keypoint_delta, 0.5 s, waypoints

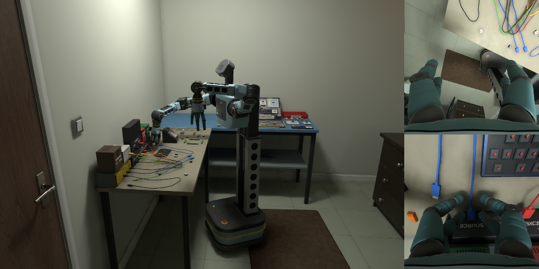R -373 749 2072, -14 99 2, -17 0 -99, 26, tips 19 -21 131, 19 21 131, -19 21 131, -19 -21 131. L -31 468 1585, 0 100 0, -30 0 96, 112, tips 19 66 131, 19 -66 131, -19 -66 131, -19 66 131. Base. Camera 1600, 0 31 95, 100 1 0

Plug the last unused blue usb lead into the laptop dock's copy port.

R576492431542501494498502527t500500500i500499500m500500500r500499500 L500500500 B500500500
